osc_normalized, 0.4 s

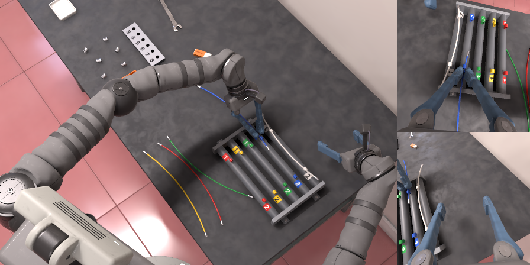R 738 -270 78, 41 57 -71, 80 -60 -2, 100. L 639 -42 54, -18 -54 -82, -95 31 0, 5. Camera 39 -349 1539, 30 28 -91, 58 -81 -6

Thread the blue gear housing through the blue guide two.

[0.000, 0.000, 0.000, 0.000, 0.000, 0.000, -0.62, -0.019, -0.059, -0.002, -0.055, 0.016, 0.000, 0.70]
